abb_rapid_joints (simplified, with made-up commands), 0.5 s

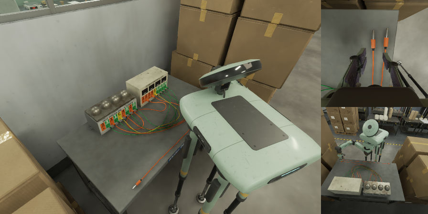R joints 98 100 -76 107 99 -99 72, 574 -337 75, 4 -8 -100, -87 -49 0, 44. Torso joints 581. Base. Camera -331 499 952, 69 -28 -67, -36 -93 3
MoveAbsJ [98.0,99.9,-76.2,107.3,98.6,-98.5,71.8], v10, fine, tool0;
g_MoveTo 44.2;
Set_torso [581.0];
Set_base [0.0,0.0,0.0];

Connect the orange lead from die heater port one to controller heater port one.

MoveAbsJ [97.9,99.0,-77.1,107.6,97.2,-97.7,72.5], v20, fine, tool0;
g_MoveTo 26.2;
